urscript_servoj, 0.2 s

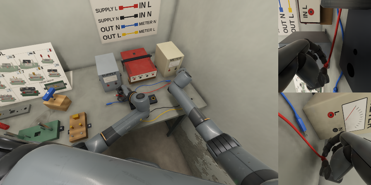R joints 30 13 -33 66 -22 -51 22, 716 -178 30, 30 -51 -81, 93 34 13, 0, tips 16 34 107, 25 55 109, 6 44 69, -13 40 61. L joints 5 9 -38 88 -56 -94 40, 489 229 33, -11 77 -63, -95 -27 -17, 0, tips 16 -35 108, 25 -56 109, 6 -44 65, -13 -41 57. Torso joints 740. Base. Head 12 55. Camera 121 15 635, 56 12 -82, 21 -98 0
servoj([0.5204, 0.2345, -0.5769, 1.1476, -0.3764, -0.8846, 0.3799]) # right
rq_move(255) # right
set_thumb([0.016, 0.034, 0.107]) # right
set_index([0.025, 0.055, 0.109]) # right
set_middle([0.006, 0.044, 0.069]) # right
set_ring([-0.013, 0.040, 0.061]) # right
servoj([0.0794, 0.1564, -0.6584, 1.5348, -0.9819, -1.6414, 0.7057]) # left
rq_move(255) # left
set_thumb([0.016, -0.035, 0.108]) # left
set_index([0.025, -0.056, 0.109]) # left
set_middle([0.006, -0.044, 0.065]) # left
set_ring([-0.013, -0.041, 0.057]) # left
set_torso([0.740])
set_base([0.000, 0.000, 0.0000])
set_head([0.2073, 0.9557])

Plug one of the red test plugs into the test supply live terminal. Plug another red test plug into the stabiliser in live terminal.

servoj([0.5206, 0.2343, -0.5774, 1.1468, -0.3774, -0.8845, 0.3805]) # right
set_thumb([0.019, 0.042, 0.103]) # right
set_index([0.024, 0.047, 0.103]) # right
set_middle([0.006, 0.044, 0.066]) # right
set_ring([-0.013, 0.041, 0.057]) # right
servoj([0.0793, 0.1565, -0.6589, 1.5340, -0.9826, -1.6415, 0.7063]) # left
set_thumb([0.019, -0.045, 0.103]) # left
set_index([0.024, -0.047, 0.103]) # left
set_middle([0.006, -0.045, 0.064]) # left
set_ring([-0.013, -0.043, 0.056]) # left
set_base([0.000, 0.000, 0.0003])
set_head([0.2059, 0.9553])
